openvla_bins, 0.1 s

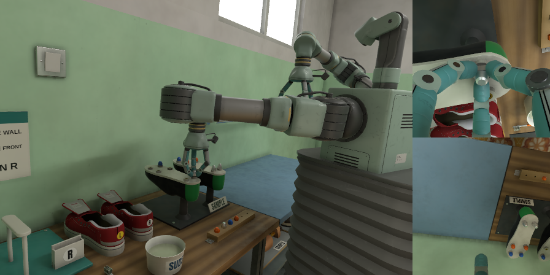R 369 -133 1124, -6 98 17, -86 4 -51, 142, tips 0 -82 147, 71 41 147, -71 41 147. L -43 126 1014, -6 98 18, 93 12 -34, 11, tips 0 14 146, 11 -7 147, -13 -7 147. Base. Camera 483, 6 -98 -17

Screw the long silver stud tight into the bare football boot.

128 128 128 128 128 128 255 128 128 128 128 128 128 128 128 128 128 128 128 128 128 128 0 128 128 128 128 128 128 128 128 128 128 128 128
